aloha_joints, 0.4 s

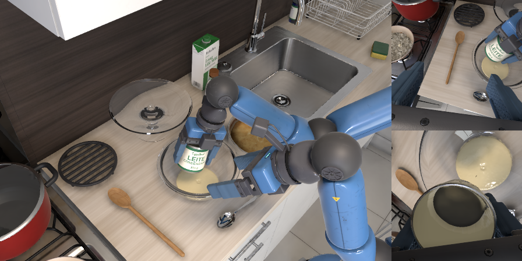R joints -4 48 79 3 -110 -95, 713 -164 158, 28 7 -96, -94 -17 -29, 78. L joints -16 45 113 9 -111 162, 647 23 324, 65 -34 -68, -58 -80 -17, 94. Torso joints 671. Camera 740 458 896, -4 -70 -71, -100 2 3
[-0.274, 0.787, 1.968, 0.159, -1.935, 2.832, 1.00, -0.063, 0.841, 1.374, 0.057, -1.927, -1.664, 0.83, 0.671]

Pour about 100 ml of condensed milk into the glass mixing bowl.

[-0.274, 0.787, 1.969, 0.159, -1.935, 2.832, 1.00, -0.010, 0.900, 1.294, -0.085, -1.968, -1.885, 0.68, 0.671]
